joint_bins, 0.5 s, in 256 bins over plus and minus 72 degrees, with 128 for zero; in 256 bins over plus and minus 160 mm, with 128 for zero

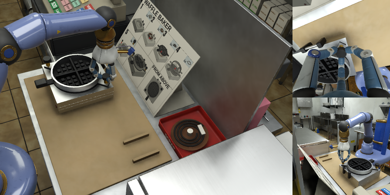R joints -34 35 -22 70 13 78 152, 565 190 127, -1 0 -100, -76 -65 1, 22, tips 0 -19 145, 16 10 145, -16 10 145. Torso joints 480. Base. Camera 256 -578 938, 37 56 -74, 88 -46 8

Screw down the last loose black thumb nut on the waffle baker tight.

129 128 130 128 127 128 120 45 128 99 147 160 147 158 97 149 157 128 128 128 128
